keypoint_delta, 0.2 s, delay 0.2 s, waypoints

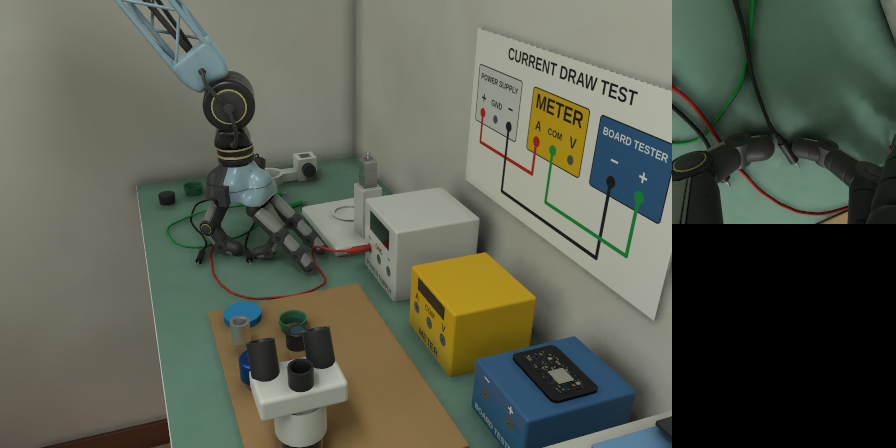R -163 558 992, 4 100 -3, 95 -4 -32, 18, tips 0 -22 156, 30 125 156, 0 19 160, -30 124 157. Camera 1321, -1 45 89, 100 1 0

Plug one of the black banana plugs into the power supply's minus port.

R500503499512500497492500504t500503501i500500500m500492500r500501500
